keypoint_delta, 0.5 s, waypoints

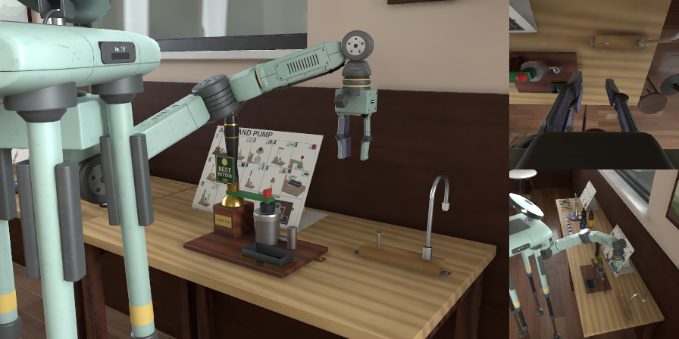R 234 241 1216, 0 100 0, 79 1 -62, 39. Base. Camera 522, 0 23 97, 100 2 0

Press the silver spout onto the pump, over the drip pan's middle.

R501500500499500500499500500 B487409501
